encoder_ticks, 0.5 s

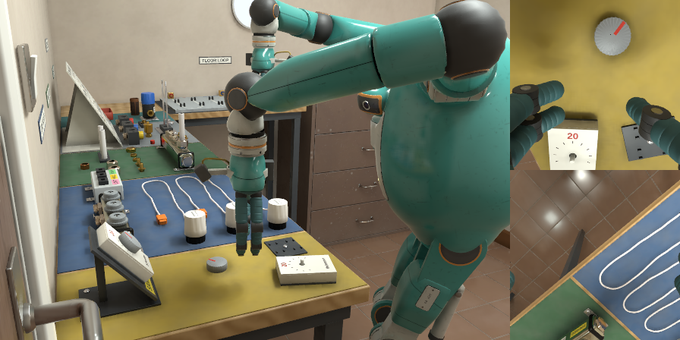R joints 104 28 -69 82 99 -97 -13, 437 43 203, 0 0 -100, 0 100 0, 126, tips 0 -75 146, 12 74 147, -12 74 147. L joints 1 103 -10 102 -80 72 -58, 328 532 65, 1 0 -100, 37 -93 1, 49, tips 0 34 145, 12 -33 147, -12 -32 147. Torso joints 486. Camera 125 1182 399, 27 -91 -30, -96 -28 1
3236,2362,1266,2982,3173,948,1903,126,0,-75,146,12,74,147,-12,74,147,2061,3225,1940,3212,1143,2863,1393,49,0,34,145,12,-33,147,-12,-32,147,486

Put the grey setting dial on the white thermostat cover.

3233,2361,1265,2981,3173,949,1902,126,0,-75,146,12,74,147,-12,74,147,2323,3043,1841,3085,1002,3049,1376,50,0,34,146,12,-32,147,-12,-32,147,487
